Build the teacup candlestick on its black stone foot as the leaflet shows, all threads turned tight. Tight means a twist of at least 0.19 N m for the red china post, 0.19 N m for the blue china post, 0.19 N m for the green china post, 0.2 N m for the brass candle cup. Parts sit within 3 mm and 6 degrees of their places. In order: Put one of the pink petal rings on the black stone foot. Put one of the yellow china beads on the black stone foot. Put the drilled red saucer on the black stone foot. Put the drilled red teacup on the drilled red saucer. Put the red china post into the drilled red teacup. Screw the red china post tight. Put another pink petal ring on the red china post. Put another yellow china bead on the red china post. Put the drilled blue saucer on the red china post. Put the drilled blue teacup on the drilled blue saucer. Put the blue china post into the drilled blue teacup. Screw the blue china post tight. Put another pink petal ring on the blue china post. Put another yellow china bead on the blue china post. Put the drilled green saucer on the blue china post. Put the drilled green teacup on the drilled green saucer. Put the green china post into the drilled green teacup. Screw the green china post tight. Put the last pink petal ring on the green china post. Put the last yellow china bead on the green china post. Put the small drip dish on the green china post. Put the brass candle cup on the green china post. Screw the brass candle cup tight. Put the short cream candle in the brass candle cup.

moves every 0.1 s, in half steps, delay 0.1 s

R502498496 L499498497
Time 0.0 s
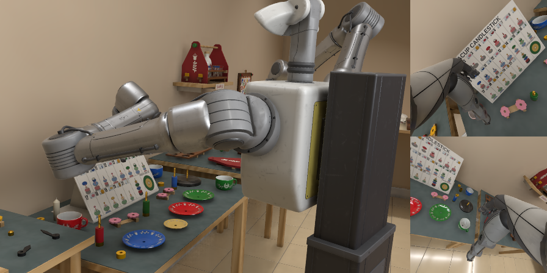C511 R549559666500600500425500566104t509490633i525612635m507613635r489613631e626464603 L424582587500600500575500434103t509510633i525388635m507387635r489387631e419558488

B501498500
B503492500
B506483500
B509475500
B512467500
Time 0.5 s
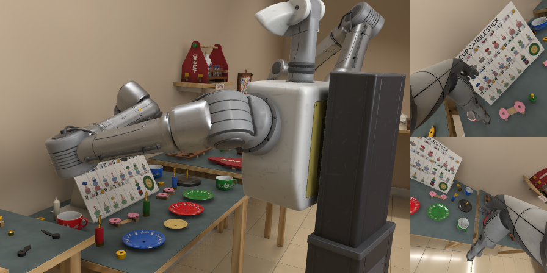C511 R550559670500600500425500566104t509490633i525612635m507613635r489613631e627464607 L425582591500600500575500434103t509510633i525388635m507387635r489387631e420558492

B515460501
B518453501
L503498499 B520447501
B522442500
B523438500
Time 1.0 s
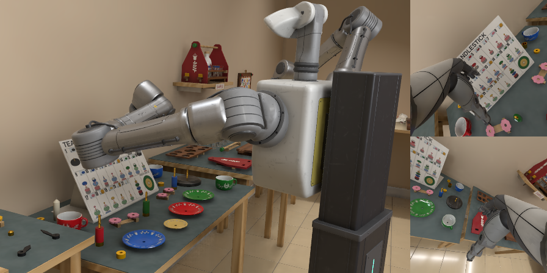C511 R559559694500600500425500566104t509490633i525612635m507613635r489613631e635464629 L434582615500600500575500434103t509510633i525388635m507387635r489387631e429558513

B524435500
R501498498 B525433501
B525432501
B525433501
B524434500
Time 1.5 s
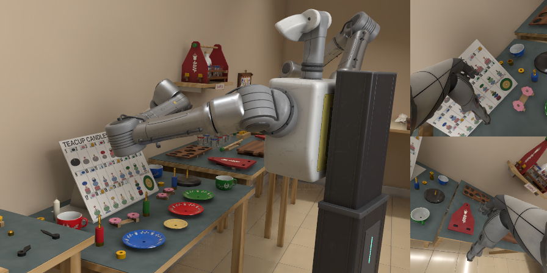C511 R572559729500600500425500566104t509490633i525612635m507613635r489613631e648464663 L448582650500600500576500434103t509510633i525388635m507387635r489387631e442558547

B524436500
B522440501
B521445501
B519450500
B517456500
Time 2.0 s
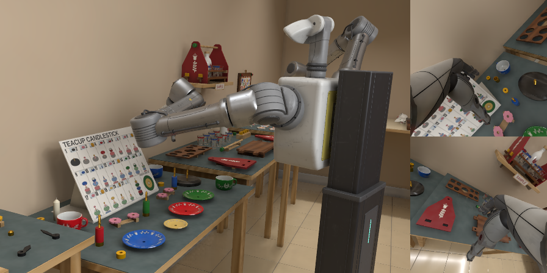C511 R583559761500600500424500565104t509490633i525612635m507613635r489613631e660464696 L459582682500600500576500435103t509510633i525388635m507387635r489387631e454558580

B514463501
B511470501
B508478500
B505486500
hold
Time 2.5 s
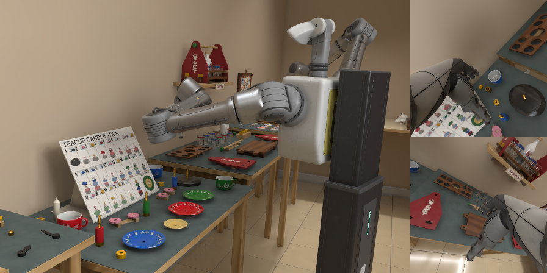C511 R589559778500600500424500565104t509490633i525612635m507613635r489613631e667464714 L465582698500600499576500435103t509510633i525388635m507387635r489387631e461558598

hold
hold
hold
hold
hold
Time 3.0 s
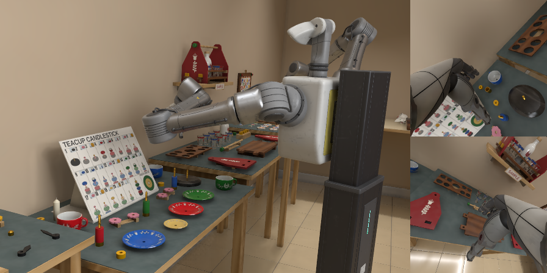C511 R589559778500600500424500565104t509490633i525612635m507613635r489613631e667464716 L465582698500600500576500435103t509510633i525388635m507387635r489387631e461558599

hold
hold
hold
hold
Re497506501 L501496498e500502504
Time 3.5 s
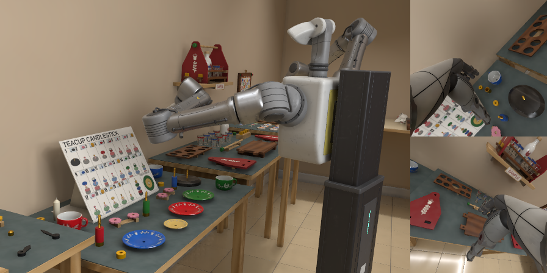C511 R589559778500600500424500565104t509490633i525612635m507613635r489613631e667464716 L465582698500600500576500435103t509510633i525388635m507387635r489387631e461558599

Re497512496 Le499506506
Re499516493 Le499510506
R502494496e498520490 Le498512508
Re499524488 Le497514510
Re498528486 Le497516510
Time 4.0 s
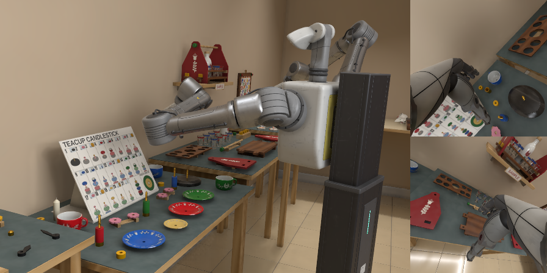C511 R589559778500600500424500565104t509490633i525612635m507613635r489613631e668467714 L466582699500600500576500435103t509510633i525388635m507387635r489387631e461560600

Re498530486 Le497516510
Re498530486 Le497516510
R499496497e496530487 Le497516510
Re496532487 Le497518510
Re497532489 Le499516511
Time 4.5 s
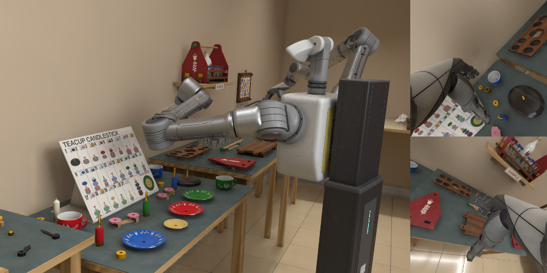C511 R589559778500600500424500565104t509490633i525612635m507613635r489613631e669474709 L466582699500600500576500435103t509510633i525388635m507387635r489387631e460564602

Re498528490 Le500514509
R502498496e496524494 L501498498e500512509
Re496520495 Le499512506
hold
R499498497e495508502 L499500497e501506503
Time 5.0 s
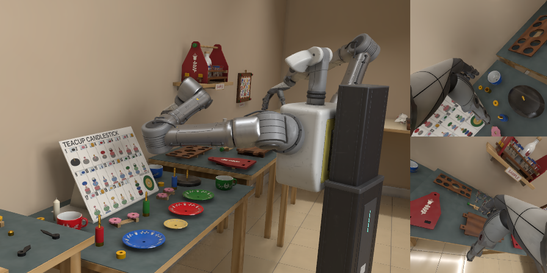C511 R589559778500600500424500565104t509490633i525612635m507613635r489613631e669481706 L466582699500600500576500435103t509510633i525388635m507387635r489387631e459568604

hold
hold
hold
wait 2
L504498497499502502500
L507500499496510503500e496482498
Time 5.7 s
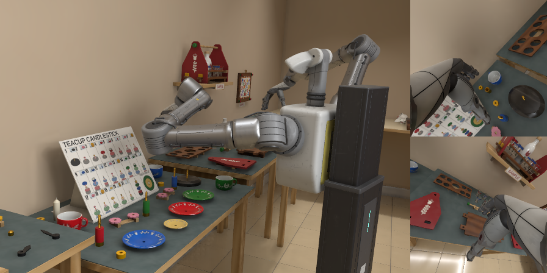C511 R589559778500600500424500565104t509490633i525612635m507613635r489613631e669482705 L465582699500600500576500435103t509510633i525388635m507387635r489387631e459568604

L515500501493522505500e492466489
L522502500488536510500e490448484
L526508493485546512500e488426476
L524516483480552512500e487410464
L519524467478556509500e491400455
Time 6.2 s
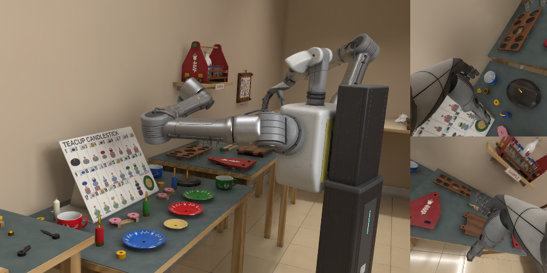C511 R589559778500600500424500565104t509490633i525612635m507613635r489613631e669481705 L470583699492599492558498418103t509510633i525388635m507387635r489387631e457557601

L509526451476556503500e497390445
L499530432477554497500e505384433
L490528419481548493500e513384421
L483522406487540486500e520394413
L480514402496532482500e527404408
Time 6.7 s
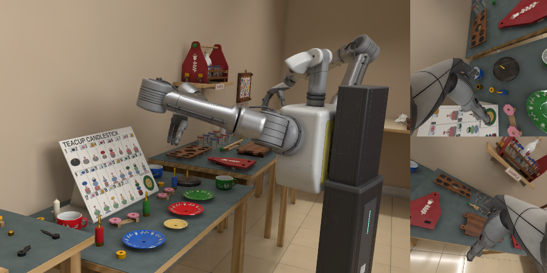C511 R589559778500600500424500565104t509490633i525612635m507613635r489613631e669482705 L471591685481596478513481403103t509510633i525388635m507387635r489387631e458528586

L479506404504524479500e530418405
L482500412513516480500e533436409
L486494423517510480500e532452415
L487490437520504483500e530464428
L490490450520502488500e526474441
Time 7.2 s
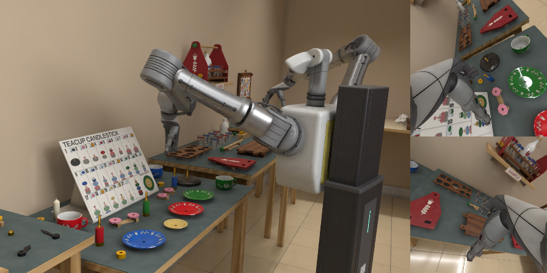C511 R589559778500600500424500565104t509490633i525612635m507613635r489613631e669482705 L466593662493599487490486402103t509510633i525388635m507387635r489387631e465509561

L493492465515500492500e519484458
L497494476512498495500e512492472
Le506496488
L500498496
hold
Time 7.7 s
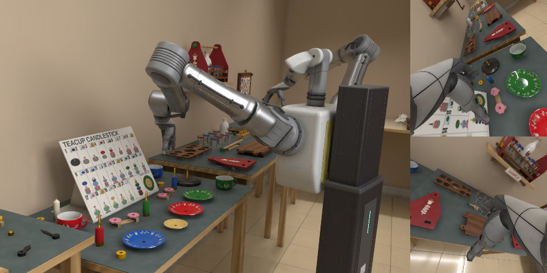C511 R589559778500600500424500565104t509490633i525612635m507613635r489613631e668482705 L465591654500600500489500401103t509510633i525388635m507387635r489387631e470505550

L501498498
hold
hold
hold
L502498496
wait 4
Lr500507501
Lr499535497
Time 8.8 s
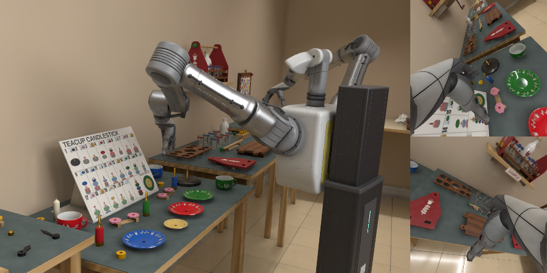C511 R589559778500600500424500565104t509490633i525612635m507613635r489613631e669482705 L465591654500600500489500401103t509510633i525388635m507387635r489387631e470505550

Li501500500r499565471
Lr500558448
Lr500531446
Lr500507468
Lr501501489
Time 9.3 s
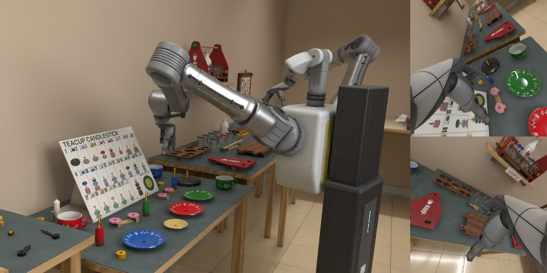C511 R589559778500600500424500565104t509490633i525612635m507613635r489613631e668482705 L465591654500600500489500401103t509510633i526388635m507387635r488456578e470505550

Lr501500497
L501500498t501495501i500504501m500503500
L499502497501504498500t501492501i500507501m500507500
L497520496501508498500t502489500i500510500m500510500r500500499
L494552495500508500500t502490500i500510500m500511500
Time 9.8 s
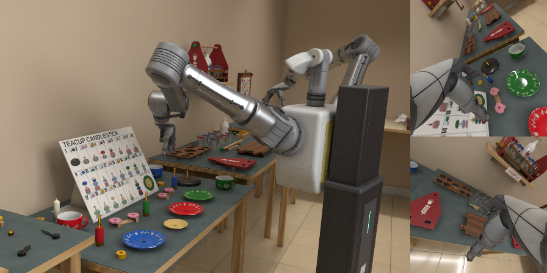C511 R589559778500600500424500565104t509490633i525612635m507613635r489613631e668482705 L465592654500600500487500401094t510504634i526394636m506392635r489456572e470505550

L493582492500510500500t502490500i500510500m500511500e477528527
L491602491502512501500t502491500i500510500m500511500
L488608492502512501500t501495500i500508500m500505500e465560525
L489606490500512500500t501496500i500503500m500505500e466568523
L493592492500510500500m500501500
